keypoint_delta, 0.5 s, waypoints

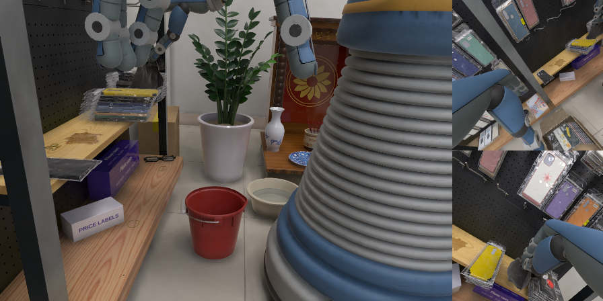R -218 75 1001, -40 92 2, -92 -40 5, 0, tips 25 64 198, 37 85 201, 7 82 197, -22 80 194. L -11 25 362, 0 100 0, 99 0 -16, 154, tips 26 17 196, 37 -167 198, 7 -168 200, -22 -169 194. Camera 712, 2 35 94, 100 -4 0

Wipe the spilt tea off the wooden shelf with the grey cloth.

R500500500501500499501500499t505533486i499477491m501494497r500500500 L500500500500500500500500500
